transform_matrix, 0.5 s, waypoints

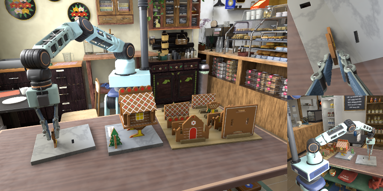R 650 -236 82, 0 0 -100, -38 92 0, 16. Base. Camera 1284 114 427, -95 0 -31, 1 100 -4
matrix: -0.924 -0.382 -0.003 0.650 -0.382 0.924 0.003 -0.236 0.002 0.004 -1.000 0.082; gripper: 0.016
base: 0.000 0.000 0.000

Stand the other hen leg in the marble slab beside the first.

matrix: -0.924 -0.382 0.001 0.650 -0.382 0.924 -0.003 -0.236 0.000 -0.003 -1.000 0.098; gripper: 0.022
base: 0.000 0.001 0.000
